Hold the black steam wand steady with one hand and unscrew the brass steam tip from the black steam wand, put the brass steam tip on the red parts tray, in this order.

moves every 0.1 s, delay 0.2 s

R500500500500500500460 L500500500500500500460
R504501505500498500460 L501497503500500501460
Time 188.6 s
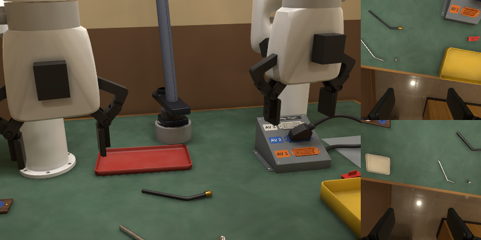C520 R463551354500600500595500532089e384471423 L545549379500600500595500533089e573460479

R511502514500494500460 L502492507500499504460
R521504527500488500460 L503484512500498507500
R529506538500484500460 L504478518500498510460
R536509546500480500465 L505471523500498513460
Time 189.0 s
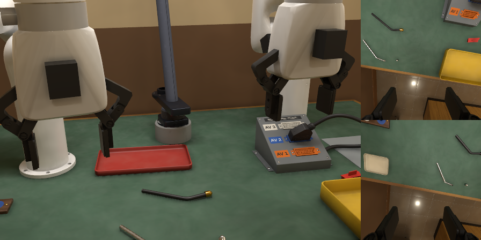C520 R466552357500600500593500537075e384471423 L545547381497600500594503533081e573460481

R538511550500478500500 L507467527500497515462
R539514552500477500500e510499486 L507465530500496516500
R539516552500478500500e516497484 L507463531500496517500
R538519550500478500500 L507463531501497517500
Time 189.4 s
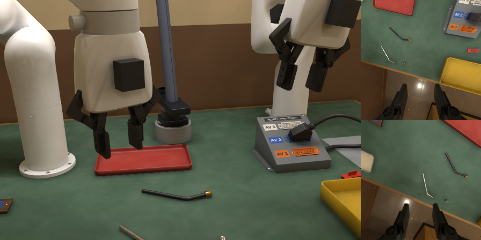C520 R479556375500600500579500561039e385471420 L547535391480598499591519537045e575458493

R538523549500478500500 L508463531502497517500
R534530544500478499500 L506465529502498516500
R529537539501479499500 L506469526502498514500
R521538527501482499500 L504475521502498511500
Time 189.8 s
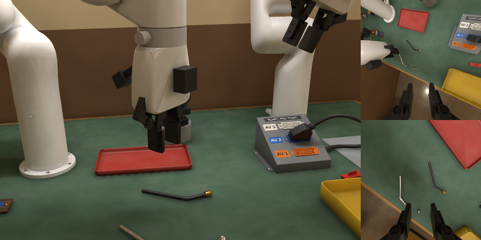C520 R495564395499600500557501582036e394469415 L550521403459591497583539541030e577459509

R512533516500486499500e531494499 L504481515501499509500
R505522504500492498500 L502489510501499506500
R501510500
hold
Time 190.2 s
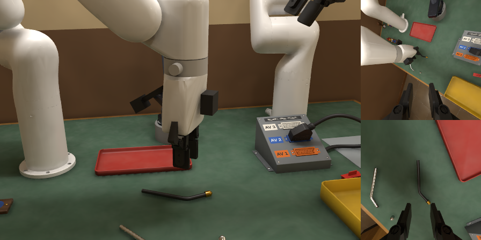C520 R502578405499600500537501593036e410465414 L552511410446584497575550543030e578461518

hold
R500500499500500500500
hold
L500500500
R498501500
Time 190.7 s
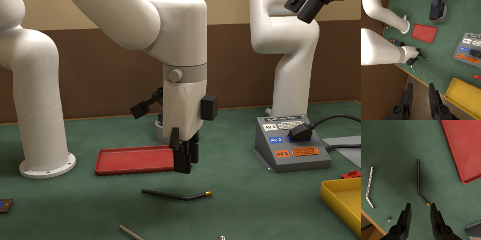C520 R502579405500600500535500594036e411465414 L552511411445583497574551544030e578462519

R491507501
R485515503
R483528503
R486536502
R490535501
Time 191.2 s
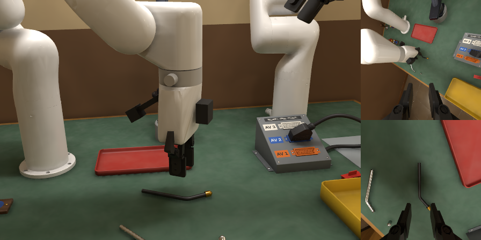C520 R499582405500600500535500594036e410465414 L552511411445583497574551544030e578462519

R497525500e525498502
R500515499e514502495
R500509499e506503493
Re502501496
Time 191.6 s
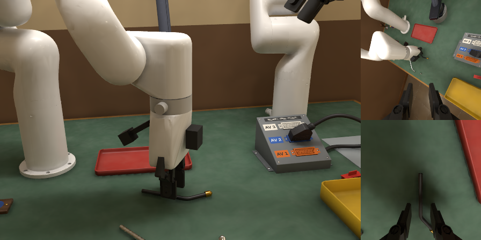C520 R495594406499600500535500594036e420463416 L552511411445583497574551544030e578462519

R500501500
hold
R500500500500500500464
hold
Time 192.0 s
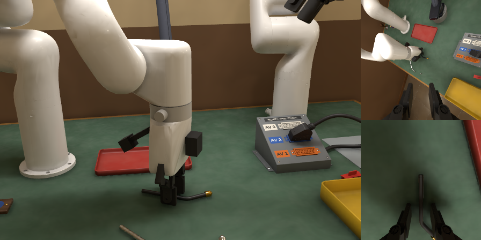C520 R495596406500600500535500594036e422464415 L552511411445583497574551544030e578462519

R500500500
hold
hold
hold
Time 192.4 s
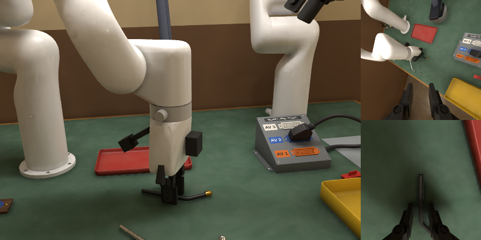C520 R495596406500600500535500594025e422464415 L552511411445583497574551544030e578462519

hold
hold
hold
hold
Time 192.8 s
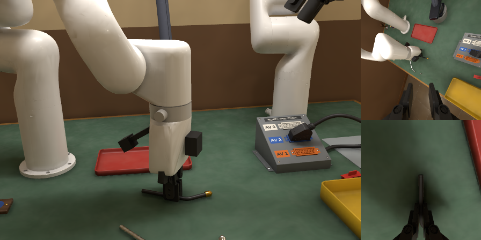C520 R495596406500600500535500594007e422464415 L552511411445583497574551544030e578462519

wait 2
R500496500 L497505500
R500491501500501499500 L492512499
R503480502501501496500 L485522500
R504471503503502491500 L481528499
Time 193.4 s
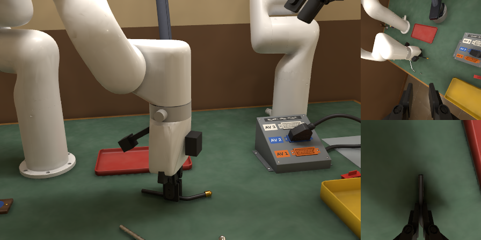C520 R495596406500600500535500594007e421463415 L552511411445583497574551544030e578462519

R509465502507504480500 L478534500
R512463504510506470500 L476536499
R517463507512507465500 L476538499
R521464510513507464500e439540488 L475537499
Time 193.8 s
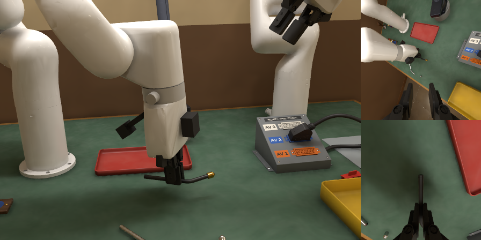C520 R497586407513599504537491592007e405466413 L545521410445583498575551543030e578462518

R524468511514507465500e457542478 L477535499
R524473512514506467500e478536471 L478532499
R521480512511503474500 L483525499
R515486509509502481500 L488519500
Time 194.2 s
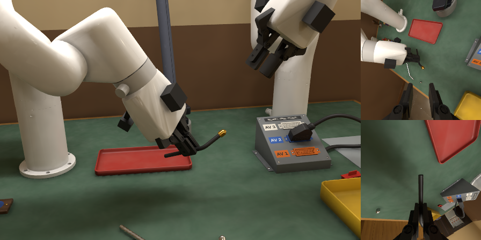C520 R505572410557581515535459585007e380480409 L535536410445583498575550544030e578461515

R508493505505501489500 L494509500
hold
L500500499
hold
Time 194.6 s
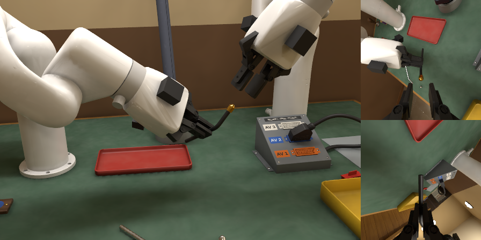C520 R511566413577560521524441577007e382485401 L530544410445583498575550544030e578460512

hold
L497504500
L494509500
L490514500
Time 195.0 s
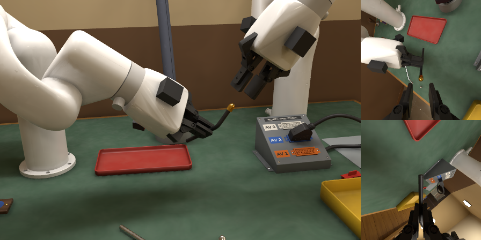C520 R511566413578559522523441577007e383484401 L530544410445583497574551544030e578460512

L490515500
L490514500
L493511500
L495506499
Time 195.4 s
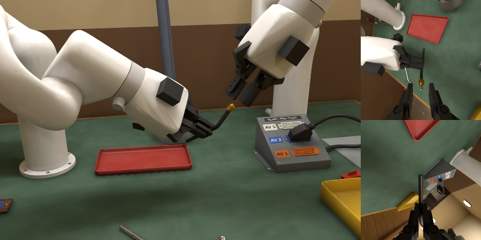C520 R511566413578559521523441577007e383484401 L527548409445583497574551544030e577459509

L497505500
hold
hold
hold
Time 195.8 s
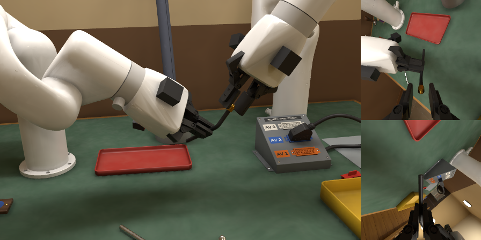C520 R511566413578559521523441577007e383484401 L524552410445583497574551544030e577459506

L500500500500500500470
hold
hold
hold
hold
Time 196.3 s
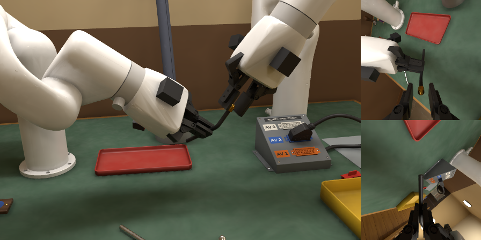C520 R511566413578559521523441577007e383484401 L524552410445583497574551544027e577459506

hold
hold
hold
hold
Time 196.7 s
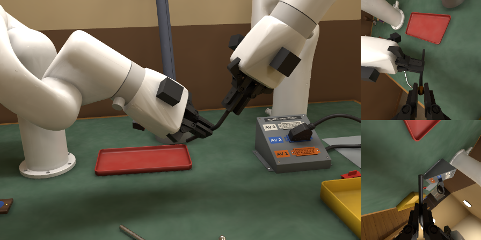C520 R511566413578559521523441577007e383484401 L524552410445583497574551544011e577459506

hold
L500499500513480501500
L500499500526460502500
L500499500534449502500
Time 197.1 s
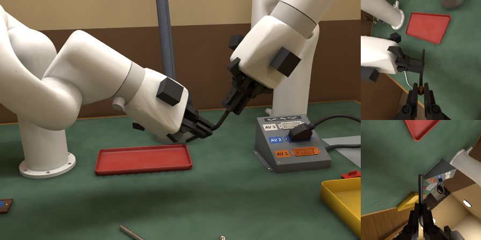C520 R511566413578559522523441577007e383484401 L524552410445583497574550545011e577459506

L500500500535448502500
L500500500535448502500
L500500500535447502500
L501500500534448502500
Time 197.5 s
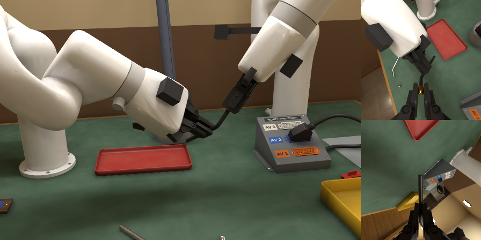C520 R511566413578559522523441577007e383484401 L524552410445583497522518596011e576459507

L500499500535448502500
L500500500535448502500
L500500499534449501500
L500500500535448501500
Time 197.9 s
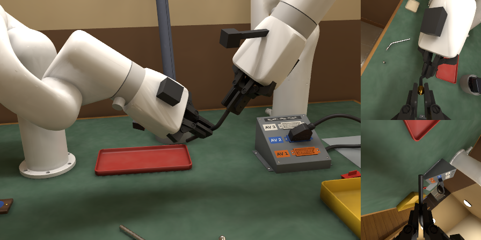C520 R511566413578559521524441577007e383484400 L524552410444583497453472584011e574459507

L501499500535448502500
L501499500535448502500
L501500499534448502500
R500500500 L500500499534448502500
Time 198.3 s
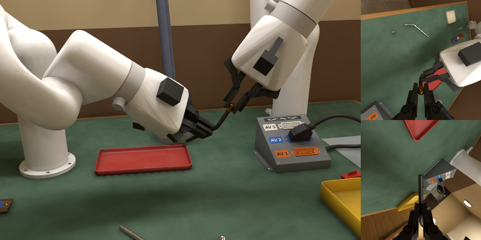C520 R511566413578559521524441577007e383484401 L524552410445583497417446514011e572459508

L500500500535448502500e491501502
L500499500535448502500
L500499500534448501500
L500500500535448501500
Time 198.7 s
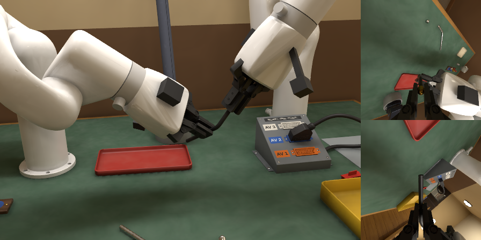C520 R511566413578559521524441577007e383484400 L524552410444583498438457434011e569460508

L500500500535448502500
L501500500535448502500
L501500500534448501500
L500500500535448501500
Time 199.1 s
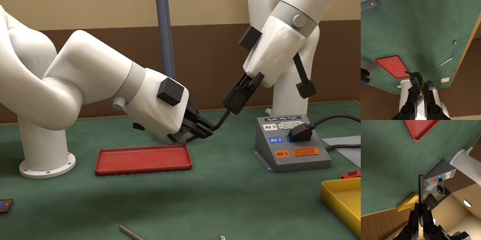C520 R511566413578559522524441577007e383484400 L524552410444583497502498400011e567460509

L500500500535448502500
L501499500535448502500
L501499500535448502500
L501498500535448502500
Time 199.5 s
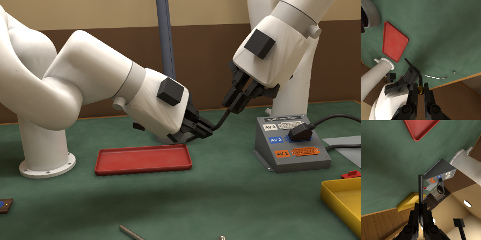C520 R511566413578559522523441577007e383484400 L524552410445583497564541435011e564460509

L501498500533451502500
L501498500521468501500
L501499500509487500500
hold
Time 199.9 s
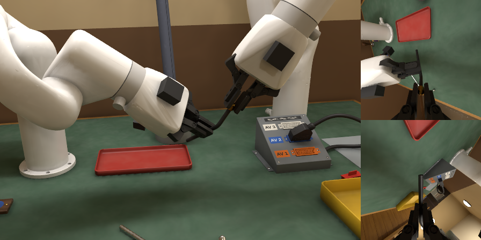C520 R511566413578559522523441577007e383484400 L525552410444583497582555511011e562461510

hold
L501499500500500500510
hold
hold
hold
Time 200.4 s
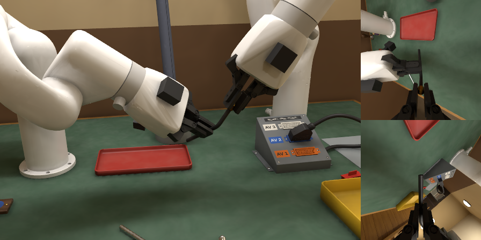C520 R511566413578559522523441577007e383484400 L525552410445583497582555518011e561461510

hold
hold
L499500500498504500500
L499501500486521500500
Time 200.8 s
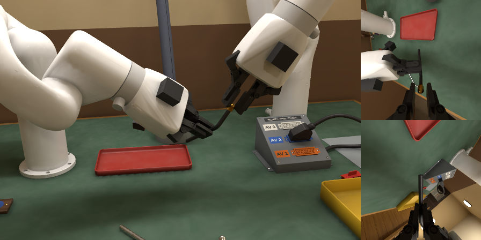C520 R511566413578559521523441577007e383484400 L525551410445583497582555518021e561461510

L499502500473540499500
L499502500466551498500
L499501500464554498500e505499499
L500500500464555499500e504499499
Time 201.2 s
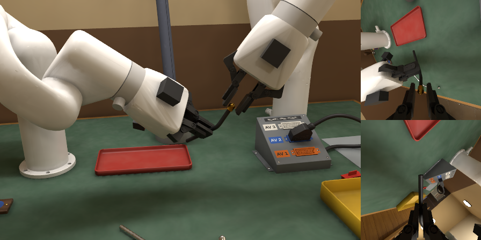C520 R511566413578559521523441577007e383484400 L525552410445583497581553475021e562461510

L500500500464554499500
L500500500464554498500
L500500500463555498500
L500500500464554498500
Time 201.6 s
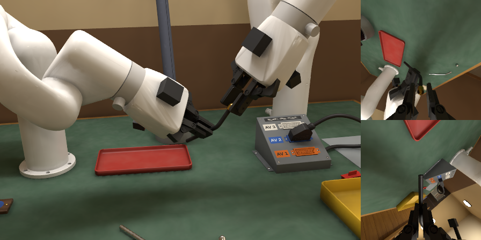C520 R511566413578559521523441577007e383484400 L524552409444583497536521409021e565460509

L500500500464554498500
L500500500464554498500
L500500500464554499500
L500500500464554499500
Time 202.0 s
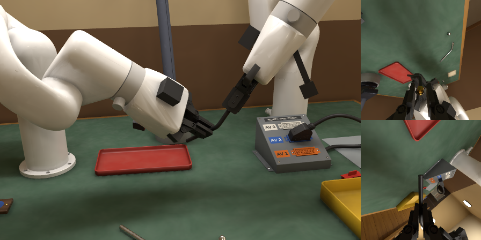C520 R511566413578559521523441577007e383484400 L525552409445583497463473411021e567460509

L500500500464554498500
L500500500463555498500
L500500500464555498500
L500500500464554498500
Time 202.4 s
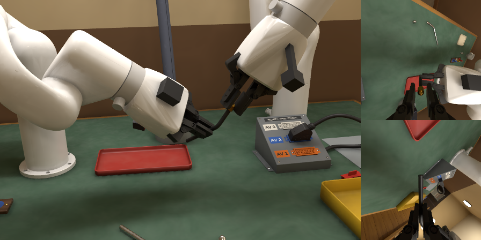C520 R511566413578559521523441577007e383484400 L524552410445583497419445480021e570459508

L500500500464554498500
L500500500464554499500
L500500500464555499500
L500500500464555498500
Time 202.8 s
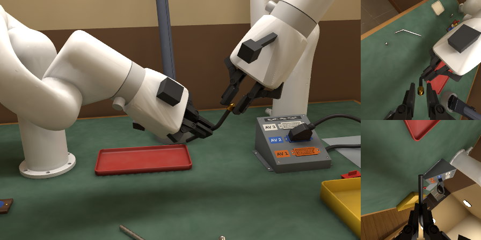C520 R511566413578559521523441577007e383484400 L525552409445583497435459564021e572459508

L500500500466551498479
L500500500477534499500
hold
hold
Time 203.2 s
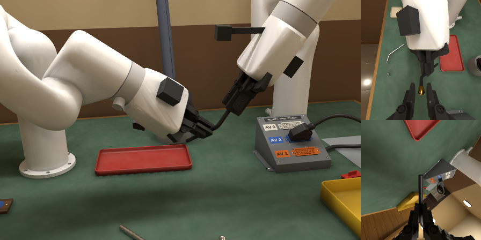C520 R511566413578559521523441577007e383484400 L524552409445583497496501600020e575459507

hold
hold
L500499500502497500500
L500500500514479501500
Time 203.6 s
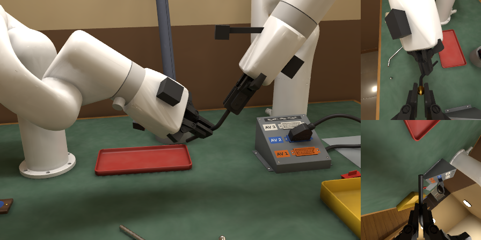C520 R511566413578559521523441577007e383484400 L525552410445583497502505600011e575459507

L500500500527460501500
L500500500534449502500
L500499500535447502500
L500499500536446502500
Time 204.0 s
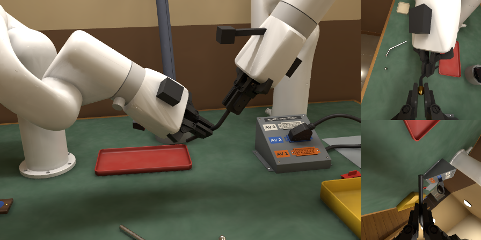C520 R511566413578559521524441577007e383484400 L525552410445583497467481593011e574459507

L500499500537445502500
L500500500536446502500e491501501
L500500500536446502500
L500500500536446502500
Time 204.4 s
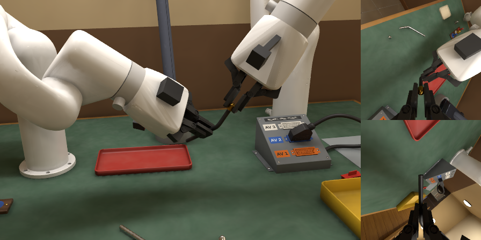C520 R511566413578559521523441577007e383484400 L525552410445583497423450539011e572459508

L500499500537445502500
L500499500536445502500
L500500499536446502500
L500500499537445502500
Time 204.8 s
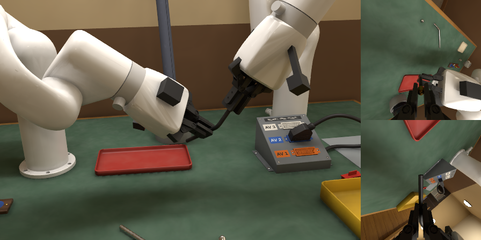C520 R511566413578559521523441577007e383484401 L525552410445583497432453443011e569460508

L500500500537445502500
L500500500536445501500
L500500500536446502500
L500500500536446502500
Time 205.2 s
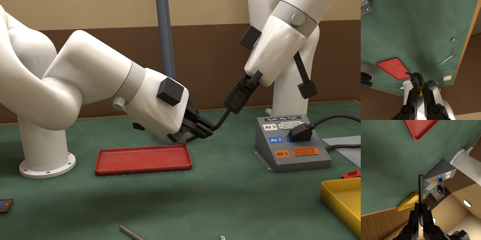C520 R511566413578559521523441577007e383484401 L524552410445583497496494400011e567460509

L500500500536446502500
L501499500537445502500
L501499500536446502500e489502502
L501498500536446502500
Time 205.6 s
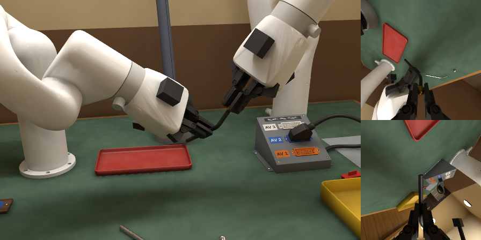C520 R511566413578559521524441577007e383484400 L524552409445583497562539432011e565460509

L501498500534450502500
L501498500523466501500
hold
hold
